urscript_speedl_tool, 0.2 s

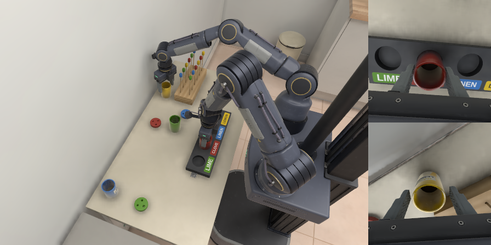R -75 959 944, 0 100 0, 71 0 70, 70. L 116 951 615, 0 100 0, 35 0 94, 53. Base. Camera 1023, 2 80 60, 100 -2 0

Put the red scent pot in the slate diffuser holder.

speedl(in_tool([0.000, 0.000, 0.000, 0.00, 0.00, 0.00]), a=5) # right
rq_move(141) # right
speedl(in_tool([0.000, 0.000, 0.000, 0.00, 0.00, 0.00]), a=5) # left
rq_move(92) # left
set_base([0.000, 0.000, 0.00])
